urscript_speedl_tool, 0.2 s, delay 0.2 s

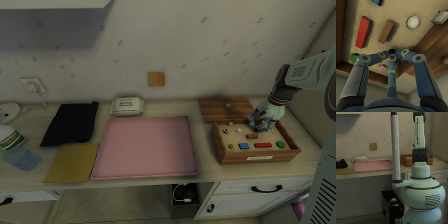R 399 529 426, 0 100 -1, -4 1 100, 16, tips 0 -15 146, 14 8 146, -14 8 146. Base. Head -3 46. Camera 617, 0 72 70, 100 0 0

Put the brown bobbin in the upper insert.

speedl(in_tool([-0.002, -0.005, 0.023, 0.00, 0.00, 0.00]), a=5)
rq_move(254)
set_thumb([0.000, 0.000, 0.000])
set_index([0.000, 0.000, 0.000])
set_middle([0.000, 0.000, 0.000])
set_base([0.000, 0.000, 0.00])
set_head([0.00, 0.00])
